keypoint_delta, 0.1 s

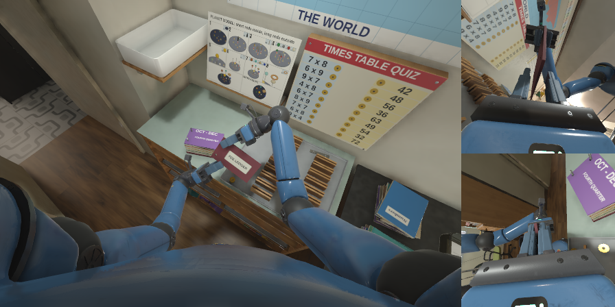R -23 605 418, -84 53 -13, 27 61 74, 9. L -37 672 366, 82 -55 15, -28 -61 -74, 32. Base. Camera 857, 0 85 52, 100 0 0

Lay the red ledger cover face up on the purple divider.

R499501499503506507498495495 L507495501503507508497494493 B500500500
